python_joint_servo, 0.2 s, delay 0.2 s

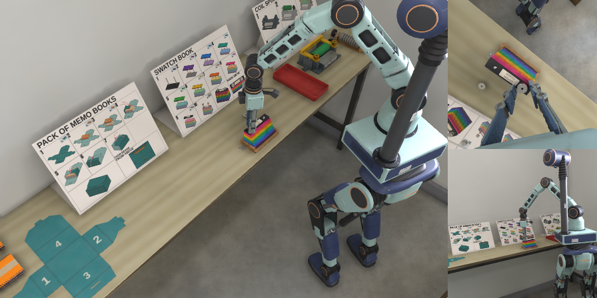R joints -46 39 7 100 -6 41 -17, 347 398 99, 0 1 -100, -96 29 0, 34. Torso joints 384. Base. Camera -642 998 1292, 59 -29 -76, -45 -89 -1
arm.servo_j([-0.804, 0.674, 0.122, 1.749, -0.107, 0.719, -0.296])
arm.gripper.move(0.034)
torso.move(0.384)
base.move(0.000, 0.000, 0.000)

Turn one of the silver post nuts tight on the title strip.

arm.servo_j([-0.646, 0.696, 0.331, 1.752, -0.307, 0.737, -1.091])
